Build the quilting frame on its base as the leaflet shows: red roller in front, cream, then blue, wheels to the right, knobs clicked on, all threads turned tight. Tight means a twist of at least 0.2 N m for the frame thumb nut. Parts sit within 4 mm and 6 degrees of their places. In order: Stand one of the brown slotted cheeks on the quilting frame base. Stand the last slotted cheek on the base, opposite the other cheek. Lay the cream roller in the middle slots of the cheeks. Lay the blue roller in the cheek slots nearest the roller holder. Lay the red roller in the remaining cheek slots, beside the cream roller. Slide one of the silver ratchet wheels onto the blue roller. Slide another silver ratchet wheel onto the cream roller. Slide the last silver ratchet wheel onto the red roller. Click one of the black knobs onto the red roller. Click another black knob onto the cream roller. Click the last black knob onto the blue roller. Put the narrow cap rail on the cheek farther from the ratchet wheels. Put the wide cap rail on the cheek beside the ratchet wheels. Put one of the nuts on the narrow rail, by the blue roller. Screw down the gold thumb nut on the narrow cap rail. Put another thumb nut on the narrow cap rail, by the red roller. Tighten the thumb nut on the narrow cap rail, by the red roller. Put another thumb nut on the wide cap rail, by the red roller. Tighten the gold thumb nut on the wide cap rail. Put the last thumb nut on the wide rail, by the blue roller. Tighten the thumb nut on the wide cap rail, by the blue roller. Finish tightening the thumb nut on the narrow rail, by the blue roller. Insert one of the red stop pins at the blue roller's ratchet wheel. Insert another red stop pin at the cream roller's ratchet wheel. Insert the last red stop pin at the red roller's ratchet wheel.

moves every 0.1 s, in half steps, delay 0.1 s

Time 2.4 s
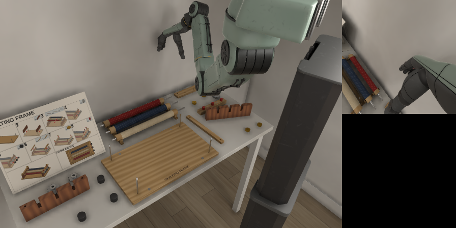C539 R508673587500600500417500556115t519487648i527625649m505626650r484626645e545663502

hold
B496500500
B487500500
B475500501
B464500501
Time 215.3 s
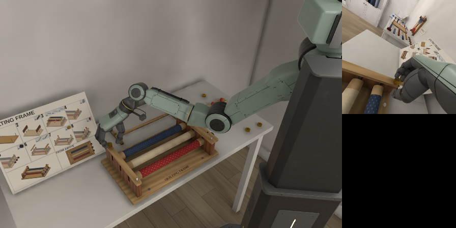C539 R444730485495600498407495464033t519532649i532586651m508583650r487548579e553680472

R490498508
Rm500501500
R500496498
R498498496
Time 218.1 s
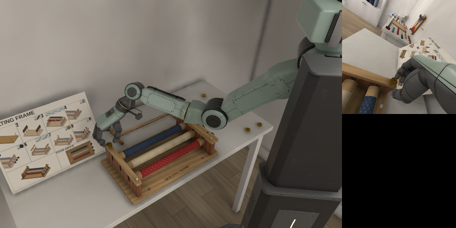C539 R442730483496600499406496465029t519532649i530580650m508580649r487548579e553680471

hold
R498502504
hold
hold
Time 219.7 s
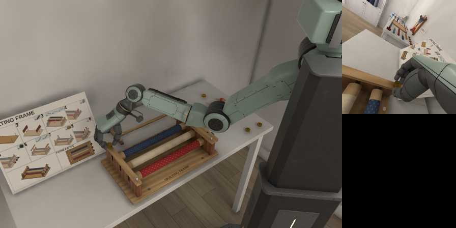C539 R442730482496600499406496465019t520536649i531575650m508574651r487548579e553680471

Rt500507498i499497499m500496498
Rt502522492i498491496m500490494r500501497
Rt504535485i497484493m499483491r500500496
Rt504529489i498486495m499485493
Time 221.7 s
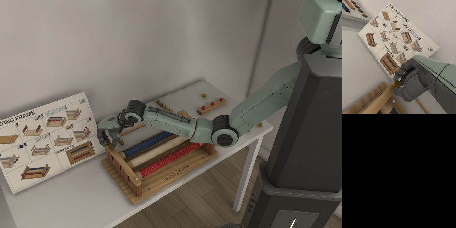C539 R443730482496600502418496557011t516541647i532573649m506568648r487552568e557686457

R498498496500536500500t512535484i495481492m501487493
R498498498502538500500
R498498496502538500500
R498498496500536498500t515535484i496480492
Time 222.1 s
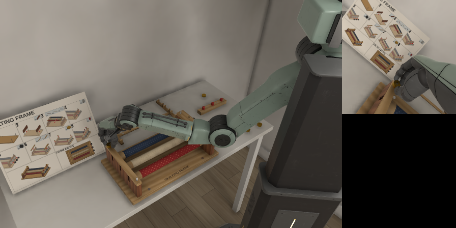C539 R443730482496600504437495577012t514541647i532574649m508570648r487552568e553683454

R498498496500528498500
R498498496500514500500t517535484
hold
R500498500t518535484m499484492
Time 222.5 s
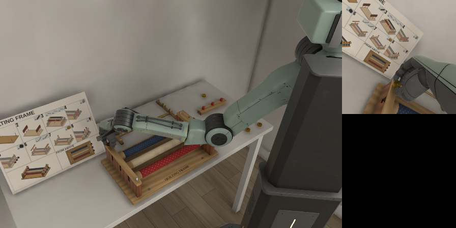C539 R443730482497600504447495584012t513541647i533573649m508571649r487552568e550681452

hold
Rt519535484i494480492
Rt510519494i497490496m499491496
Rt499500500i500499500m499500500
Rt495500499i501500500
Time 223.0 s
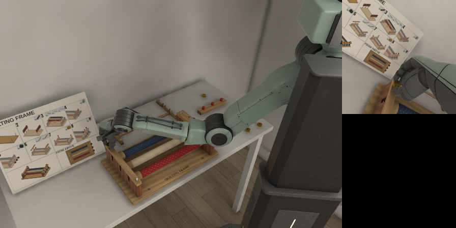C539 R443730482497600504446495584013t518540648i532573649m509571649r487552568e550681452

Rt496500499i500501500m501500500
Rt498500499m501500499
Ri500502500m501501500
Rt500496500i500505500m500505500r500500501
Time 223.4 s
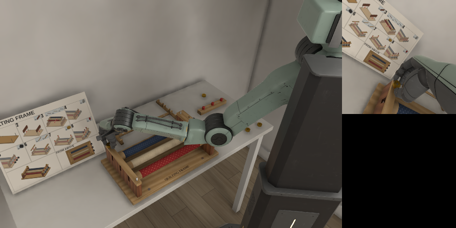C539 R443730482497600504447495585017t514538647i533575650m509573649r487552568e550680452

Rt503491501i500510500m500510500r500498505
Rt505490501i498510500m499512500r500499506
Rt504494501i498505500m499507500r500499506
Rt503498501m500502501r500499506
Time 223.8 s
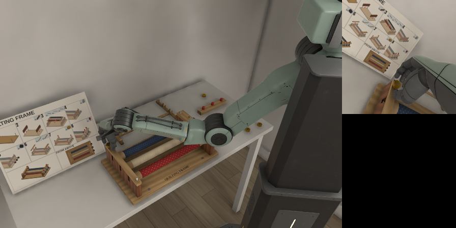C539 R443730481497600504447495585037t518529648i532585650m508585649r487550573e550680452

Ri499498500r500499505
R500488500r500499504
R500468500m500499500
R510456510
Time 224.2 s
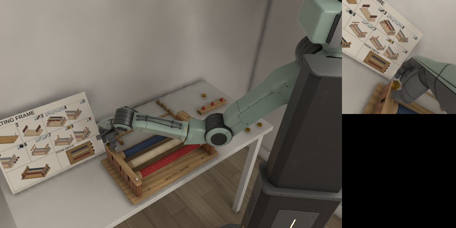C539 R443728482497600504447495585036t519528649i531583650m509584650r487549579e550680452

R529462531r500500501
R548482554500498498500
R562502570
R571514580498498498500
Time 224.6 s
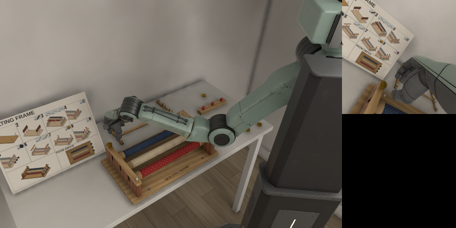C539 R450722490497600504446495584036t519528649i531583650m508584650r487549580e554683455

R571516582
R571516580500496500500
R571518578
R571518580500498500500
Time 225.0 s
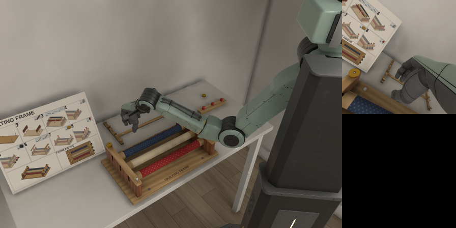C539 R468726510497600503444496583036t519528649i531583650m508584650r487549580e570692463

R571516582
R571516582500498498500
R571516580
R571516580500498500500
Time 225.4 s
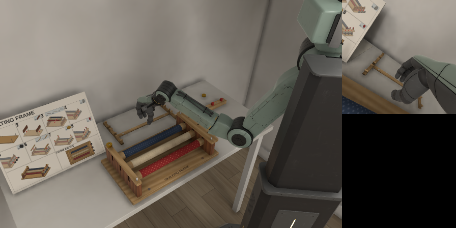C539 R481729526498600502443497582036t519528649i531583650m508584650r487549580e578695466

R573518580
R573518580500498500500
R571516580
R569514580502498500500
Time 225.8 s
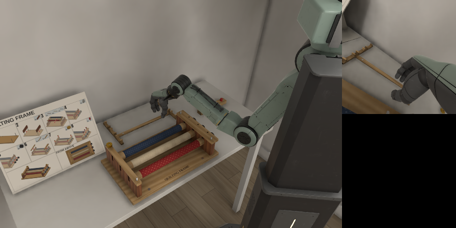C539 R499733546498600502441497581036t519528649i531583650m508584650r487549580e588698472

R571516580502498498500
R573518580500498498500
R573518580500498500500
R571516580500498500500
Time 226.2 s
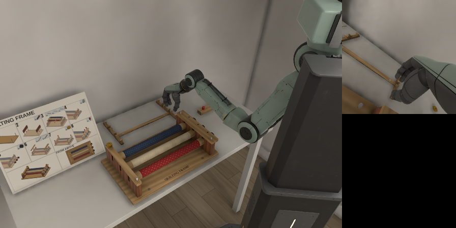C539 R515737564498600502439497579036t519528649i531583650m508584650r487549580e592698477

R571514580
R571514580502498500500
R571518580
R571516580500498500500
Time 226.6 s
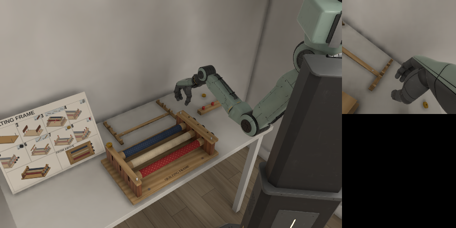C539 R528740579498600502438498578036t519528649i531583650m508584650r487549580e595696483

R571516580500498498500
R571516580502498498500
R571516580502498500500
R571514580500498500500
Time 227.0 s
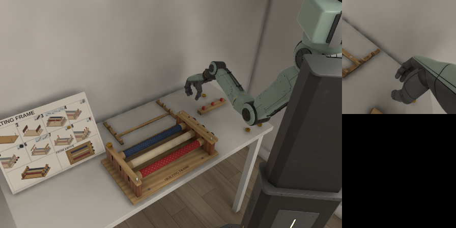C539 R544744597499600501436498577036t519528649i531583650m508584650r487549580e598692494

R571514578
R562514568502498500500
R550512556
R533506537
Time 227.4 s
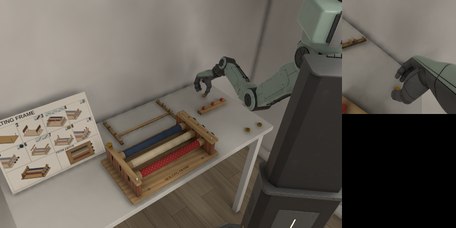C539 R558747614498600501435498576036t519528649i531583650m508584650r487549580e601684508

R515500516
hold
hold
R498500498
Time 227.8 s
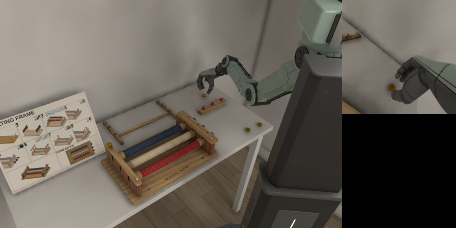C539 R561748617498600501435498576036t519528649i531583650m508584650r487549580e603681513

hold
hold
R498502500
hold
R498500502
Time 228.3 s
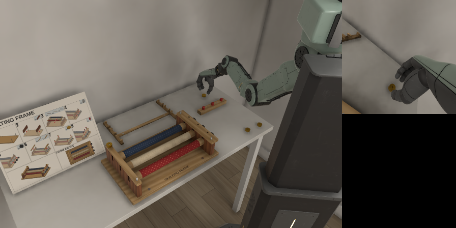C539 R561748617498600502435498576036t519528649i531583650m508584650r487549580e603681513

hold
R500500500
R500504498
R500518498
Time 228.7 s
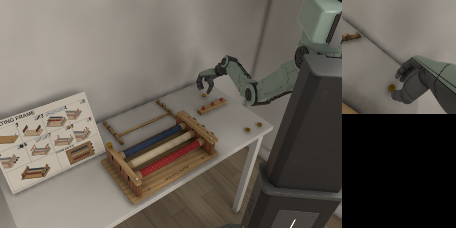C539 R561748617498600502435498576036t519528649i531583650m508584650r487549580e602681513

R500532500
R500538500500498498500
R500536500
R500522500500500500500
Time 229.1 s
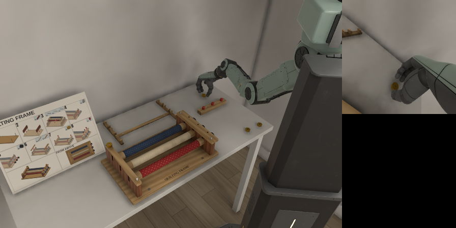C539 R561755617499600501434499576036t519528649i531583650m508584650r487549580e602679515

hold
hold
Rt500503500m500498500
Rt500506500i500496501m500494500
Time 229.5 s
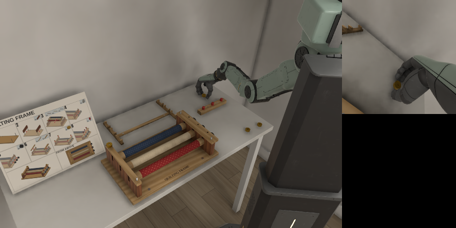C539 R561757617499600501435499576036t519529649i531583650m508584650r487549580e602679515

hold
Rt500506500i500496500m500494500
Rt500505500i500494500m500494500
Rt500505500i500493500m500494500
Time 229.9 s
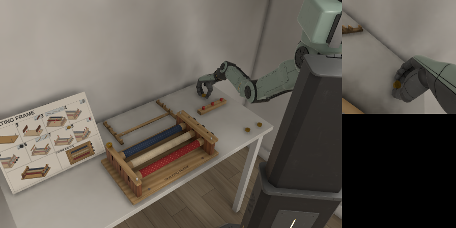C539 R561757617499600501435499576024t519534649i531579650m508577650r487549580e602679515

Rt500506500m500494500
Rt500501499i500493499m500500499
Rt500503499i500498499m500497499
Rt501513496i499494498m499493497r500500498
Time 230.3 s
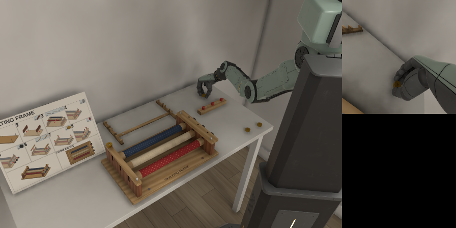C539 R561757617499600501435499576019t519536650i531573651m509574651r487549580e602679515

Rt502523493i498491497m499489496r500500496
Rt503529490i498488496m499487494
R500498500m499487494r500500496
R498478498500498500500m499486494r500500497
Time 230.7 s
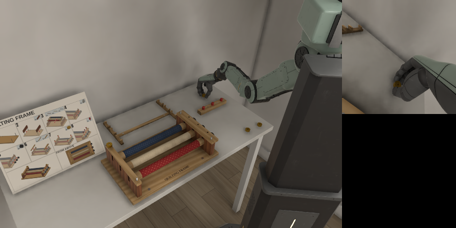C539 R561757617499600501435499576016t520538649i531572650m508573650r487549576e602679515

R496456494500494500500t502519494i498492497m499489495r500500497
R481450469500486500500t502520494i498491497r500501497
R466454441500478500500t502523493i498490497m500488495r500501497
R455462421498476500500t502525491i498489496m500487494r500501497
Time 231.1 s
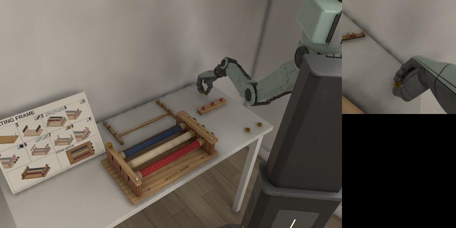C539 R559749614499600502431498572016t520538649i531572650m508573650r487549573e602682511

R449466414498476500500t502526491i498488496m500486494r500501497
R449470412498476500500r500501497
R449470412498476500500
R449470412498476502500
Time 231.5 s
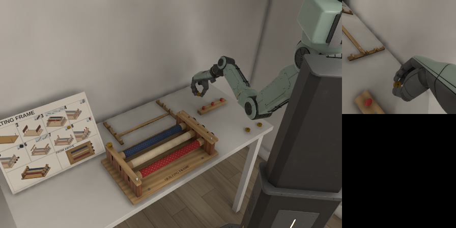C539 R548740594499600502418498557015t519538649i531571650m509573650r487551568e601692496

R447470412498476502500
R447470412496474500500
R447470412496474500500
R447470412498476500500
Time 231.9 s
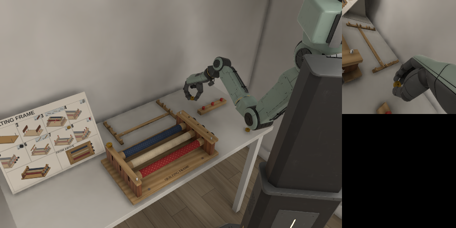C539 R538734577499600502410498543015t519538649i531571650m509573650r487551568e599695489

R449468412498476500500
R451470414498476500500
R451472418498476500500
R458476431496480500500
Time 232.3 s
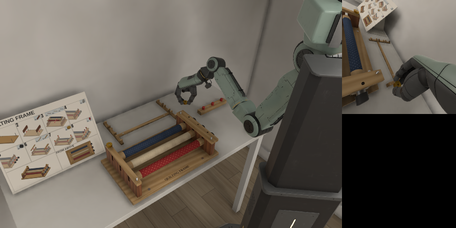C539 R526727555499600502403498524015t519538649i531571650m509573650r487551568e597698481

R468480447498486502500
R483490471498492502500
Rt503523492i498491496m498487494r500501499
Rt503521494i498492497m499488495
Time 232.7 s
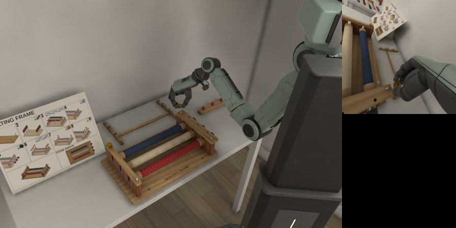C539 R520723546498600501401498515015t519538649i531571650m509573650r487551568e596698479

Rt503519494i498493497m499489495
hold
Ri498492498 B492500500
B480500501
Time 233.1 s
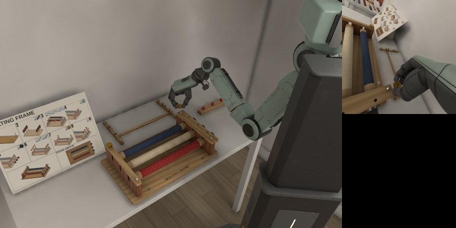C539 R520723546498600500401498515016t520537649i531572649m508573650r487552567e596698479

B467500501
B458500500
B452500500
B450500500
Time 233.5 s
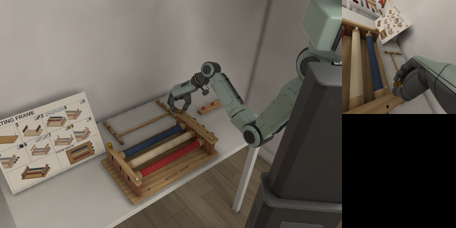C539 R518723530498600500401498515016t520537649i531572650m508573650r487552567e594698461

B452500500
B459500500
B470500501
B483500500
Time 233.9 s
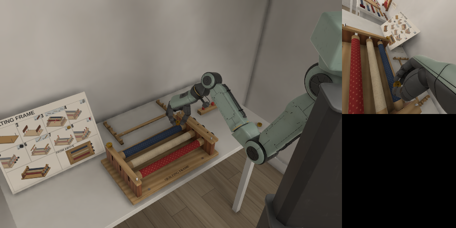C539 R517723512498600500401498515016t520537649i531572650m508573650r487552567e593698445

R500502506
Rt501519494m499490496
hold
hold
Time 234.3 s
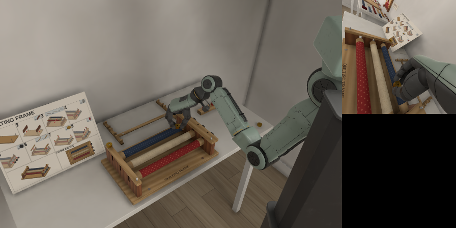C539 R517723508498600500401498515016t520537649i531572650m508573650r487552567e593698441

hold
hold
hold
hold
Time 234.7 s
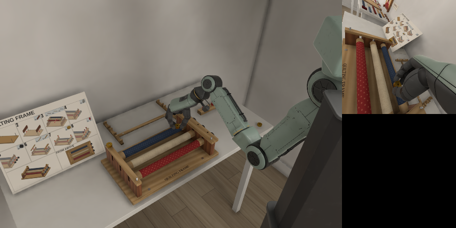C539 R516723507498600500401498515016t520537649i531572650m508573650r487552567e593698441

R487498476500494500500
R472494451500488500500
R460494429500482500500
R451494416500478500500
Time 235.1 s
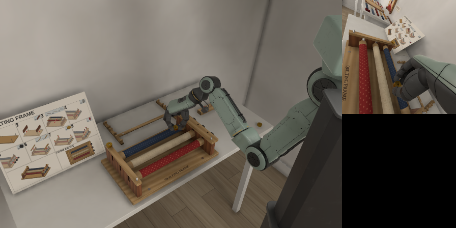C539 R512723501498600500400498509016t519537649i531572650m508573650r487552567e592698438

R447492410500476500500
R445492410498476500500t501521494i498490497m500488495
R445492408498474500500t501524492i498489496m500487494
R447492408500474500500t502526491i498488496m500486494
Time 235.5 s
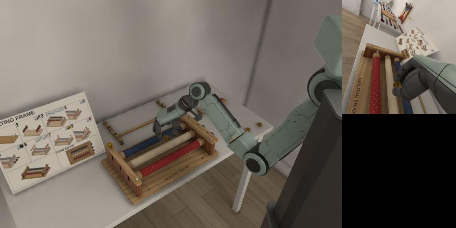C539 R502721483498600500400498493016t519538649i531572650m508573650r487552567e589699435

R447492408500476502500
R445492408498476502500
R445492408498476500500
R445492408498476500500
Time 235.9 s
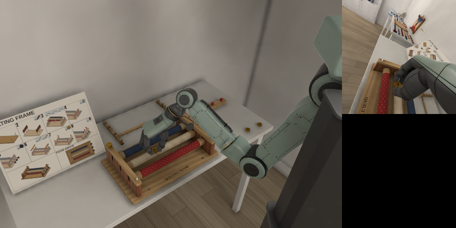C539 R489720460498600500404499472015t519537649i531571650m509573650r487552567e582698430

R447492410498476502500
R451496416498476502500
R464512437498478502500
R477526463498484502500
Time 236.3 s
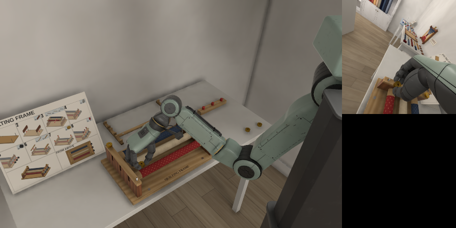C539 R478719440499600500411499454015t519537649i531571650m509573650r487552567e575696427

R489526484498490500500
R498518496
R502510502t503524492i498491496m498487494
Rt503519494i499493497m498489495
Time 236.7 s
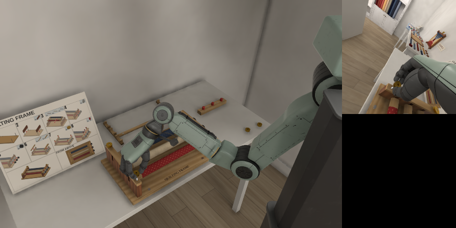C539 R475724437499600499414498449015t519537649i531571650m509573650r487552567e575696427

hold
hold
hold
hold
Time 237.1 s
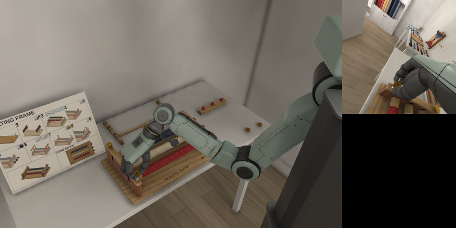C539 R476724437499600499414498449016t519537649i531571650m507573650r487552567e575696427

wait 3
R502506498500500502500
R502514496502500502500
R500518496
R500516498
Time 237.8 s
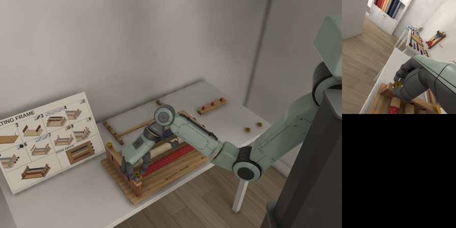C539 R476726437498600499414498449016t519537649i531571650m507573650r487552567e576696426

R500516500
R500514502
hold
R502502500t501520494i498492498
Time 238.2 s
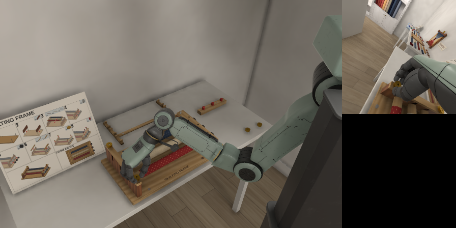C539 R476729437498600500414498449016t519537649i531571650m507573650r487552567e577697426

Rt501519495
Rt501520494i498491497
R500504500t501516495i499493497m500491496
Rt500506499i500498499m500497499
Rt501500500i500501500m500501500
Rt500499500
Ri500501500m500501500
